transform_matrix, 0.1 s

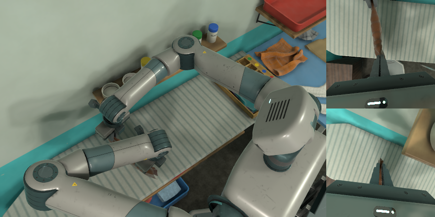R 609 58 179, 20 -6 -98, -5 -100 5, 9. L 419 68 178, 21 -5 -98, -5 -100 4, 2. Base. Camera 69 460 1312, 34 -46 -82, -79 -61 2
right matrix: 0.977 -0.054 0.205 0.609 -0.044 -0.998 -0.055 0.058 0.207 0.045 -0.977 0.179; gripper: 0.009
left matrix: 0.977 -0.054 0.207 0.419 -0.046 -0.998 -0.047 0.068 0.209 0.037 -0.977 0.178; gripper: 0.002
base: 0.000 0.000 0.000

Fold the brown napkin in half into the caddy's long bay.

right matrix: 0.979 0.007 0.206 0.600 0.019 -0.998 -0.055 0.033 0.205 0.058 -0.977 0.181; gripper: 0.004
left matrix: 0.978 0.007 0.207 0.409 0.017 -0.999 -0.047 0.032 0.206 0.049 -0.977 0.180; gripper: 0.005
